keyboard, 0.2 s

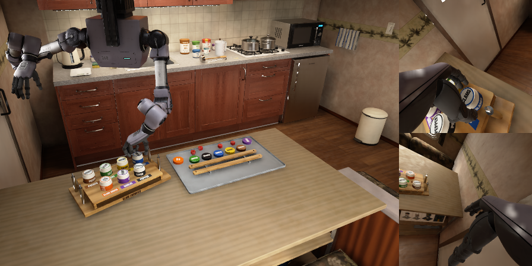R -776 482 1279, 0 100 0, -10 0 -99, 96, tips 15 -12 123, 26 105 124, 5 106 125, -16 106 122, -40 102 103. L -287 736 1151, 0 100 0, 100 0 7, 59, tips 15 -10 124, 24 -84 126, 5 -84 125, -11 -40 66, -27 -38 59. Base. Camera 1673, 0 48 88, 100 -1 0

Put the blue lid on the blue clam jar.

L> d11 r36 w4
